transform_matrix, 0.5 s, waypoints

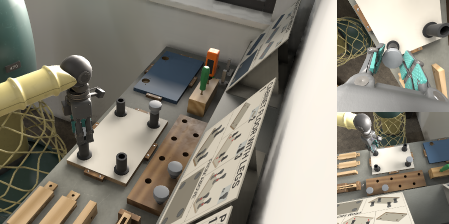R 613 -38 121, 0 1 -100, 89 -45 0, 49. Camera 1275 -552 894, -43 64 -63, 79 61 9
matrix: 0.449 0.894 0.000 0.613 0.894 -0.449 0.007 -0.038 0.006 -0.003 -1.000 0.121; gripper: 0.049

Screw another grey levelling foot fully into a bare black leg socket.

matrix: 0.958 0.286 0.008 0.613 0.286 -0.958 0.006 -0.039 0.009 -0.003 -1.000 0.120; gripper: 0.036
